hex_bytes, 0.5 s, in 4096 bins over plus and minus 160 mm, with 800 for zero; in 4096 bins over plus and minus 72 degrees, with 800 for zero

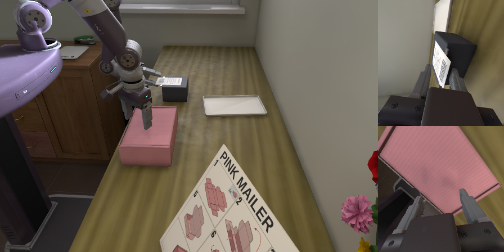R -167 474 727, -2 100 10, 81 7 -59, 74. L -147 518 1126, 95 30 2, -30 95 3, 40. Base. Camera 1383, 0 57 82, 100 1 0

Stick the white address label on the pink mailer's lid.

80EA6A7698418E2BED35E80080080080080080093E800800800
